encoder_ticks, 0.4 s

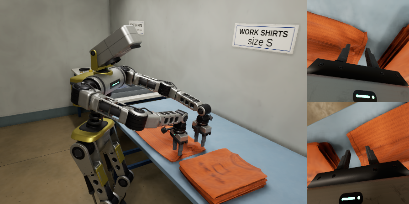R joints 77 10 -96 71 -98 78 -160, 479 -10 55, -3 3 -100, -66 75 4, 46. L joints 75 7 -86 38 79 -82 -100, 584 119 58, -4 2 -100, 76 -65 -4, 46. Torso joints 443. Base. Camera 663 -1068 724, -28 90 -34, 95 30 2
2921,2165,957,2857,939,2930,232,46,2903,2133,1071,2476,2949,1112,907,46,443,0,0,2048

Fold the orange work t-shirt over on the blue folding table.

2919,2166,955,2854,939,2927,202,46,2900,2096,1068,2418,2945,1120,879,46,443,0,0,2048
